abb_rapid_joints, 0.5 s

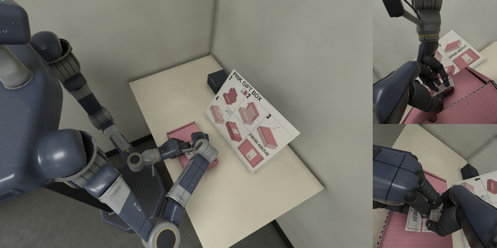R joints 61 58 -94 91 85 -58 -47, 458 -155 929, 0 2 -100, 33 94 2, 16, tips 15 24 125, 15 67 126, 7 43 74, -10 40 66, -21 39 60. L joints -71 14 -4 71 -85 -71 93, 410 -157 940, 73 -3 -68, -68 4 -73, 19, tips 15 -28 124, 24 -62 126, 6 -62 125, -10 -41 64, -21 -39 57. Torso joints 678. Base. Camera 254 -494 1779, 22 48 -85, 90 -44 -1
T_ROB_R: MoveAbsJ [60.7,58.1,-94.2,90.7,84.6,-58.4,-46.7], vmax, fine, tool0;
T_ROB_R: g_MoveTo 15.8;
T_ROB_R: Set_thumb [14.8,24.4,124.5];
T_ROB_R: Set_index [15.0,67.3,125.6];
T_ROB_R: Set_middle [6.7,43.2,74.4];
T_ROB_R: Set_ring [-9.5,40.5,65.7];
T_ROB_R: Set_little [-21.2,39.0,59.6];
T_ROB_L: MoveAbsJ [-70.6,14.4,-3.7,71.0,-84.6,-71.2,92.7], vmax, fine, tool0;
T_ROB_L: g_MoveTo 19.5;
T_ROB_L: Set_thumb [15.4,-27.7,124.0];
T_ROB_L: Set_index [23.9,-62.2,125.5];
T_ROB_L: Set_middle [6.5,-62.1,124.8];
T_ROB_L: Set_ring [-9.7,-40.7,63.7];
T_ROB_L: Set_little [-21.5,-38.7,56.7];
Set_torso [677.9];
Set_base [0.0,0.0,0.0];

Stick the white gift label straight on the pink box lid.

T_ROB_R: MoveAbsJ [60.8,57.8,-94.7,90.4,84.1,-58.2,-46.8], vmax, fine, tool0;
T_ROB_R: g_MoveTo 13.8;
T_ROB_R: Set_thumb [15.7,27.7,124.5];
T_ROB_R: Set_index [14.0,69.5,125.7];
T_ROB_R: Set_middle [6.6,43.2,74.5];
T_ROB_R: Set_ring [-9.5,40.4,65.8];
T_ROB_R: Set_little [-21.0,39.1,59.7];
T_ROB_L: MoveAbsJ [-69.7,14.5,-4.3,73.0,-87.5,-71.2,91.6], vmax, fine, tool0;
T_ROB_L: g_MoveTo 9.7;
T_ROB_L: Set_thumb [14.4,-29.5,125.2];
T_ROB_L: Set_index [23.9,-61.7,125.1];
T_ROB_L: Set_middle [6.5,-62.2,124.8];
T_ROB_L: Set_ring [-9.6,-40.5,66.0];
T_ROB_L: Set_little [-20.8,-38.9,58.9];
Set_base [-0.2,-0.2,0.0];
